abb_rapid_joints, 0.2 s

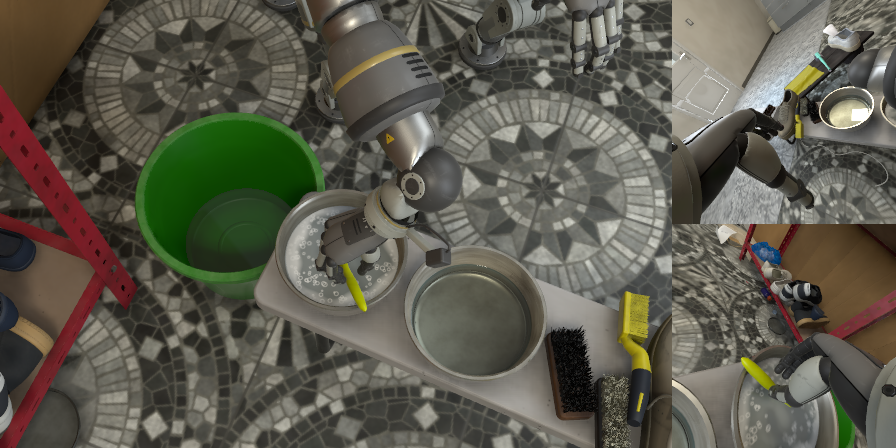R joints 56 11 -9 67 -24 -81 114, 618 -341 88, 4 -1 -100, -18 -98 0, 16, tips 12 23 105, 18 51 106, 4 52 106, -10 45 102, -24 46 92. L joints 43 -2 -49 124 -33 -92 38, 542 -51 335, 0 0 -100, -100 0 0, 81, tips 13 10 103, 18 -89 104, 3 -89 105, -11 -90 102, -24 -88 86. Torso joints 21. Camera 971 -497 1052, -40 16 -90, 40 92 -1
T_ROB_R: MoveAbsJ [56.3,11.2,-9.1,66.8,-24.2,-81.1,114.5], vmax, fine, tool0;
T_ROB_R: g_MoveTo 16.1;
T_ROB_R: Set_thumb [11.9,23.1,104.7];
T_ROB_R: Set_index [17.9,51.3,106.1];
T_ROB_R: Set_middle [3.9,52.3,105.8];
T_ROB_R: Set_ring [-10.1,45.1,101.9];
T_ROB_R: Set_little [-23.7,46.0,92.1];
T_ROB_L: MoveAbsJ [42.9,-1.6,-49.4,124.2,-33.4,-91.5,37.7], vmax, fine, tool0;
T_ROB_L: g_MoveTo 80.6;
T_ROB_L: Set_thumb [12.6,10.3,103.3];
T_ROB_L: Set_index [17.7,-89.0,104.3];
T_ROB_L: Set_middle [3.4,-89.5,105.3];
T_ROB_L: Set_ring [-10.5,-90.1,102.1];
T_ROB_L: Set_little [-23.7,-87.9,85.8];
Set_torso [20.8];

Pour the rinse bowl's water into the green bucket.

T_ROB_R: MoveAbsJ [54.6,12.5,-12.1,73.0,-24.3,-84.6,113.0], vmax, fine, tool0;
T_ROB_R: g_MoveTo 33.1;
T_ROB_R: Set_thumb [12.9,15.3,104.6];
T_ROB_R: Set_index [17.9,62.0,106.1];
T_ROB_R: Set_middle [3.9,61.9,105.8];
T_ROB_R: Set_ring [-10.2,59.3,101.9];
T_ROB_R: Set_little [-23.7,61.3,92.2];
T_ROB_L: MoveAbsJ [43.0,-1.7,-49.4,124.3,-33.5,-91.7,37.6], vmax, fine, tool0;
Set_torso [19.9];
